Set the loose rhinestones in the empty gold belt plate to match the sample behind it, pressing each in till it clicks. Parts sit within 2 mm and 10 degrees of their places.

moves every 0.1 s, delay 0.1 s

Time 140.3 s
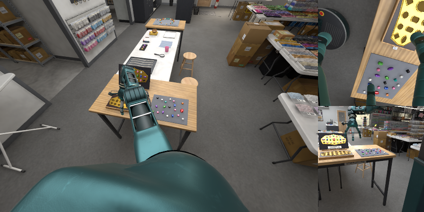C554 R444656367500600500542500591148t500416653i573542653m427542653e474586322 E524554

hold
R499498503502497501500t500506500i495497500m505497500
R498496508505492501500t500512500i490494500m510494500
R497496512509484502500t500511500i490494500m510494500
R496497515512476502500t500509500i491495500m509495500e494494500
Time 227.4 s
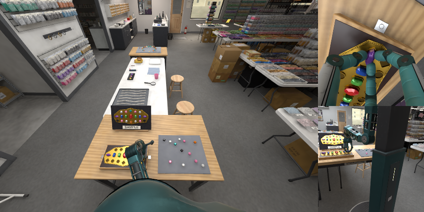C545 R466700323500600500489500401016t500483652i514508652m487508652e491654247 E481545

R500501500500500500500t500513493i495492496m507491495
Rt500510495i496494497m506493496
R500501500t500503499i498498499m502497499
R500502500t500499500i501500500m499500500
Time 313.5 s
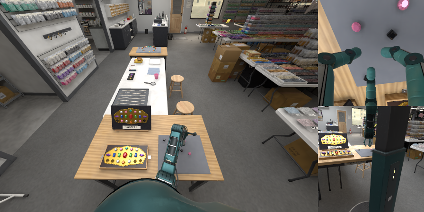C545 R542696350500600500435499424042t500471652i526515653m475515653e508645278 E481545

R521516510
R508510505
R502503502501500499500
hold
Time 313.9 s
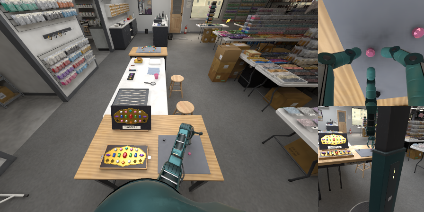C545 R550701354499600499433499425042t500471652i526515653m475515653e511643281 E481545

hold
R499511500t500503500i497498500m503498500
R499520500t500508500i492495500m508496500
R499517500t500512500i489494500m511494500
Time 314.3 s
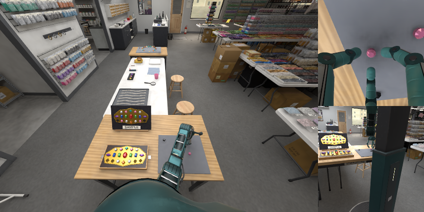C545 R550704354500600500433500425039t500472652i524514653m476514653e511643281 E481545

R500508501t500512500i489494500m510494500
R500503500t500503499i495497498m505497498
Rt500507497i490494495m510494495
Rt500510495i486492492m514492492
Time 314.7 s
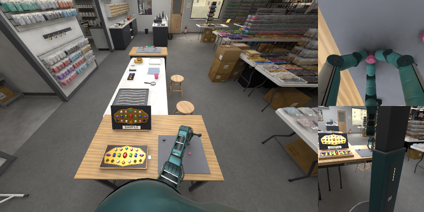C545 R550707354500600500433500425018t500482652i515509652m485509652e511643281 E481545

Rt500511495
R499499500
R495491499t500509496
R489483497
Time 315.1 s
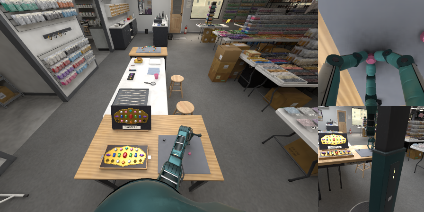C545 R550707354500600500433500425015t500484651i514508652m486508652e511643281 E481545

R473477492
R457476487500499500500
R445479483
R440483482
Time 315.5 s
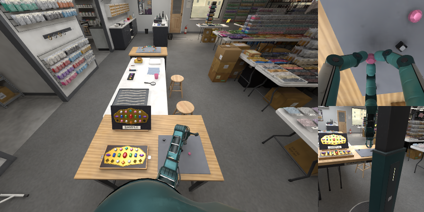C545 R539699351500600501434501425015t500484651i514508652m486508652e505646276 E481545

R438487482
R437490482499499501500
R437493482
R437494481
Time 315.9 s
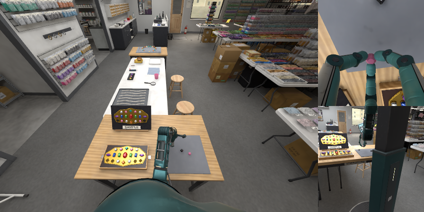C545 R514693344500600501434501424015t500484651i514508652m486508652e496651266 E481545

R436495481
R436496481499499500500
R436497481
R436498482499499501500
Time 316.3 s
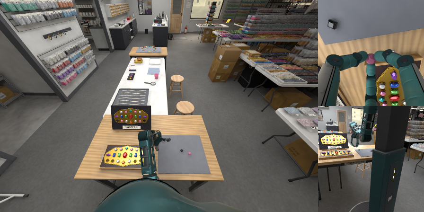C545 R485690335501600500435501424015t500484651i514508652m486508652e488652260 E481545

R436498482
R436499482
R436500482500499501500
R436502482
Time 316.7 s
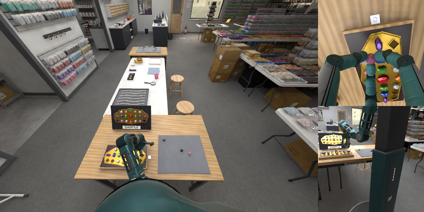C545 R462689328501600500436501423015t500484651i514508652m486508652e483651261 E481545

R436503481
R437503481
R439504482499499501500
R444506484
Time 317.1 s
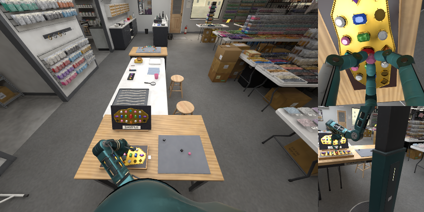C545 R432691319500600501437501423015t500484651i514508652m486508652e468647264 E481545

R458508488
R473509492i488492494m512492494
R487506496i488492494m512492494
Ri488491494m512492494
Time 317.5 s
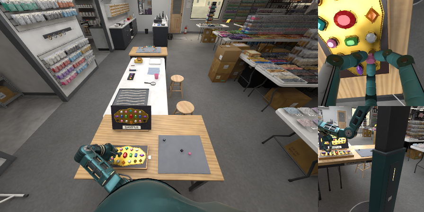C545 R417694315500600500437500422015t500484651i514508652m486508652e460644265 E481545

Ri488491493m512492493
Rt500510496i488491493m512492493
R500502500500499500500i488491493m512492493
R500509500500497500500i488491493m511492493
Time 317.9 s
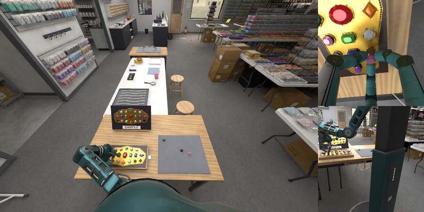C545 R416694315500600500437500422015t500484652i514508652m486508652e460644265 E481545

R501515500500495500500i488491493m512492493
R501514500500496500500i488491493m511492493
R501509500i488491493m511492493
R500504500i488491493m511492493
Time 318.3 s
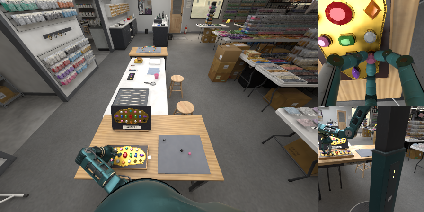C545 R416699315500600500441500419015t500484652i514508652m486508652e461644264 E481545

Ri488491493m511492494
Ri488491493m511492494
Ri488491493m511492494
Rt500507497i491493495m509493496
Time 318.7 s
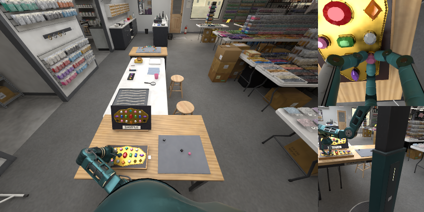C545 R416700315500600500441500419015t500484652i514508652m486508652e461644264 E481545

Rt500502499i497498499m503498499
R500501500t500499500i501500500m499500500
Rt500499500i501501500
R500501500t500498500i501501500m499501500
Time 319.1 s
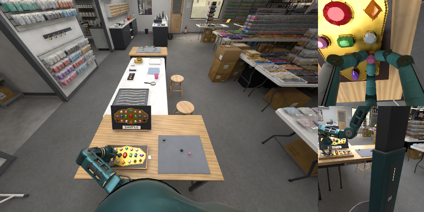C545 R416700315500600500441500419018t500483652i515509653m485509653e461645264 E481545

Rt500498500i502501500m498501500
R500500500t500497500i502501500m497502500
R500498500i502501499m497502499
R500496500t500499500
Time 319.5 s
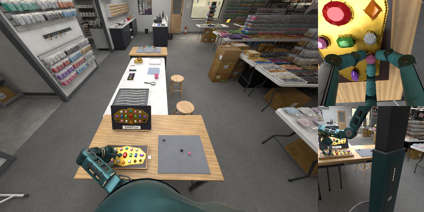C545 R416700315500600500441500419021t500480652i516510653m484509652e461644264 E481545

R500490500i501501500
R500485500m499500501
R500488500t500499500
hold
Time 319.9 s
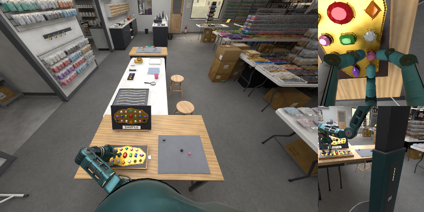C545 R416696315500600500441500419025t500479652i518510652m481511652e461644264 E481545

hold
hold
Rt500505500i496498500m504497500
hold
Rt500505500i496498500m505497500
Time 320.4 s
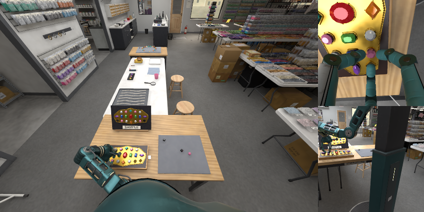C545 R416695315500600500441500419020t500482652i516509652m484509653e461644264 E481545

Rt500505500i496498500m505497500
Rt500505500i496498500m505497500
Rt500505500i496498500m505497500
Rt500505500i496497500m505497500
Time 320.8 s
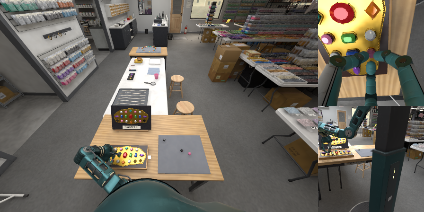C545 R416695315500600500441500419010t500487652i512507653m489506653e461644264 E481545

Rt500505500i496497500m505497500
Rt500505500i495497500m505497500
Rt500505500i495497500
R500501500t500503499i497498499m504498498
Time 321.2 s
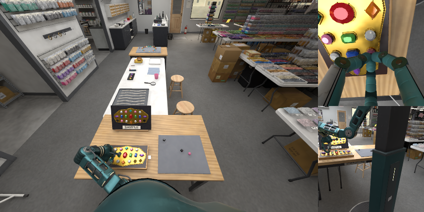C545 R416695315500600500441500419000t500492653i508505653m493504654e461644264 E481545

Rt500506497i494496496m508495495
R500501500i494496496m507496496
R500501500m507496496
R500502500
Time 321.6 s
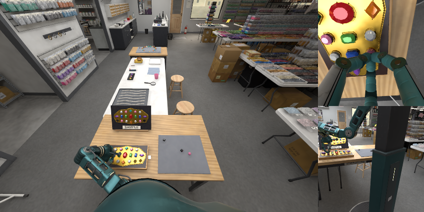C545 R416696315500600500441500419000t500493653i507504653m493504654e461644264 E481545

hold
R500503500
R500506500
R501509500
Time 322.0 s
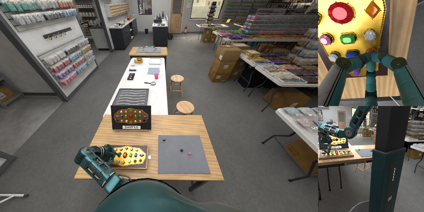C545 R416697315500600500441500419000t500493653i508504653m493504654e460644265 E481545

R501512500t500507496i491495495m510494494
R501513500t500508496m511494494
R501513501
hold
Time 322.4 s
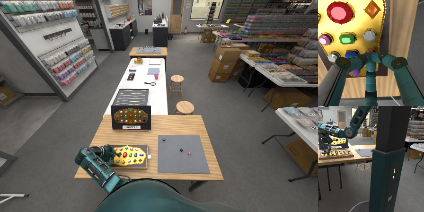C545 R415697316499600501441500419000t500493653i508504653m493504653e459644266 E481545

hold
R501504501t500505497i493496496m508495495
R502496501t500494499i503502498m497501498
R509491502t500483500i514508500m485508499
R519486502500502500500t500479500i518510500m481511499
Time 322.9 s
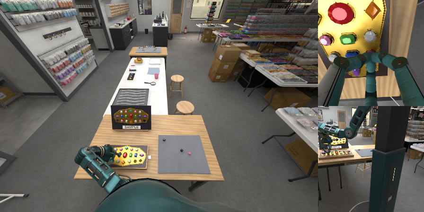C545 R418695315500600500441500419008t500487652i511506651m490506652e462645263 E481545

R537487502500504500500m484509501
R551489504500504500500t500492500
R560493506500505500500
R563495508500505500500
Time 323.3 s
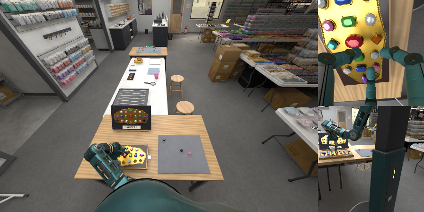C545 R436691317499600500437500423042t500471652i525514652m475515653e473650261 E481545

R564497508500505499500
R564498507500505499500
R565499506500506499500
R565500506500506499500
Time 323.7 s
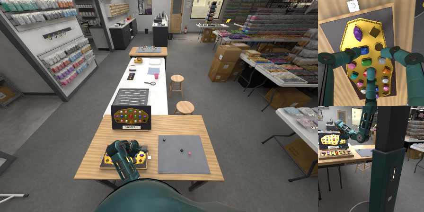C545 R463690319499600500431499428042t500470653i525515652m474515653e486653255 E481545

R564501507501506499500
R564501508501505499500
R564502508500505499500
R565503507500506499500
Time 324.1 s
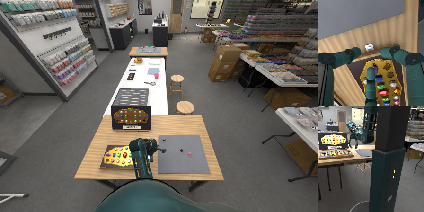C545 R487690322499600500426499433042t500470653i525515652m474515653e491654251 E481545

R565503507500506499500
R564504508501505499500
R564505509501505499500
R565506508500506499500
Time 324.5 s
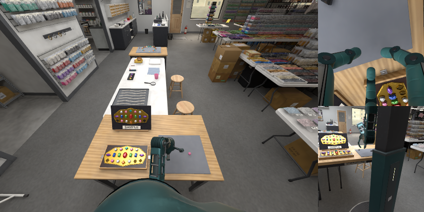C545 R514691325499600500421499439042t500470653i525515652m474515653e494654251 E481545

R565507508500506499500
R564509508500505499500
R561512508501505499500
R556514507501505499500
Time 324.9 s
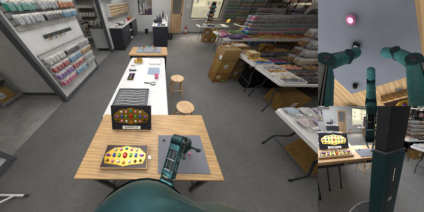C545 R540695327499600499416499445042t500470653i525515652m474515653e500652258 E481545

R542515505
R525514504500502499500
R511509503
hold
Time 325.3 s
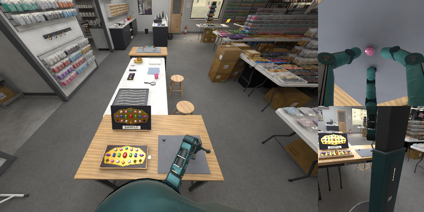C545 R556701329499600499414499449042t500470653i525515652m474515653e507650264 E481545

hold
hold
R500500500
R500502500t500503500i498499500m503498500
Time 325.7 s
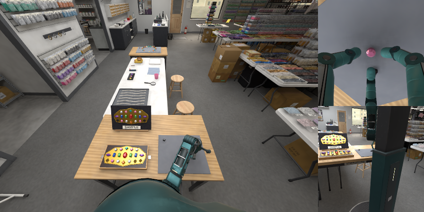C545 R556701329500600500414500449042t500470653i525515652m474515653e507650264 E481545

R500510500t500509500i493496500m508496500
R499518500t500512500i490494500m511494500
R499517500t500512500i490494500m511494500
R500509500t500502499i497499499m504498498
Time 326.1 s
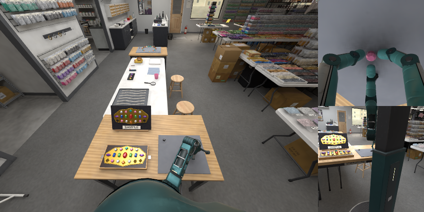C545 R556706329500600500414499449024t500480653i518511652m482510653e507650264 E481545

R500503500t500506498i493496497m508495496
Rt500509496i489493494m512493494
Rm512493494
hold
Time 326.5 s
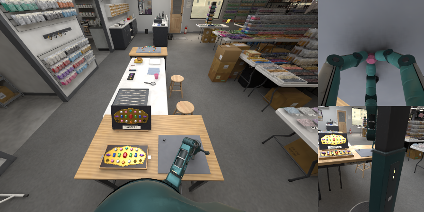C545 R556707329500600500414500449016t500484652i515509651m486508652e507650264 E481545

R499499500t500508496i489494495
R496491499
R490481498m512493494
R473474496500499500500t500509496i489493494
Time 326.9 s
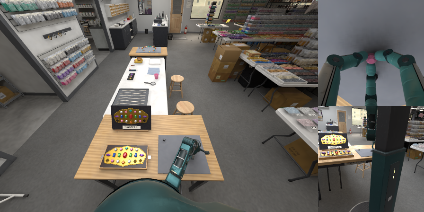C545 R555705329500600500414500449015t500484652i515508652m487508652e506650264 E481545

R456472493500497500500i488493494m513493493
R443476491500497500500
R436481490500497500500
R434487490500497500500
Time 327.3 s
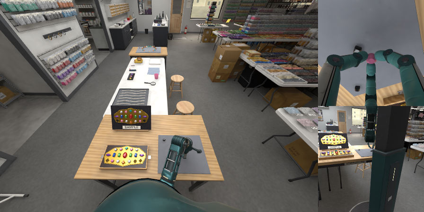C545 R536694326500600500415501447015t500484652i515508652m487508652e500652258 E481545

R434490490499496501500
R433493490499496501500
R432495490499497501500
R432497490500497501500
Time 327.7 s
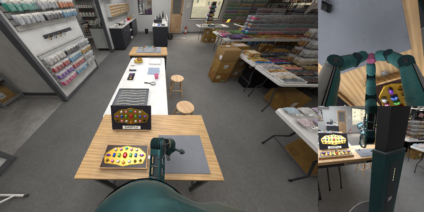C545 R508690322501600500419501442015t500484652i515508652m487508652e494654250 E481545

R432499490499497501500
R432501490499496501500
R432502490499496501500
R434505491500497501500
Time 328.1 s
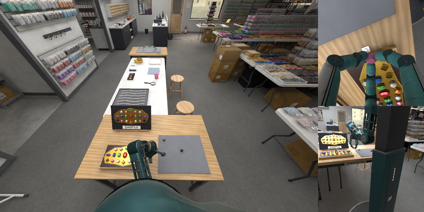C545 R480690318501600500421501438015t500484652i515508652m487508652e491654249 E481545

R439507492500498501500
R454510493499498501500
R470511495499498501500
R486507498
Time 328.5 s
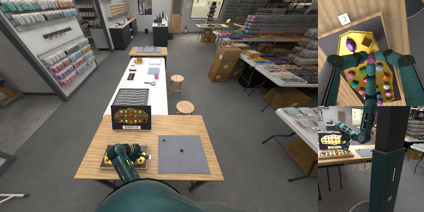C545 R459693314501600500424501435015t500484652i515508652m487508652e485653253 E481545

hold
R500500501
R500500501500500501500
hold
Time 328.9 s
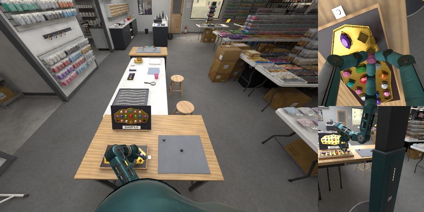C545 R456694314500600500424500435015t500484652i515508652m487508652e484653254 E481545

R499502500
R500509500500503500500
R500516500500505500500
R500514501
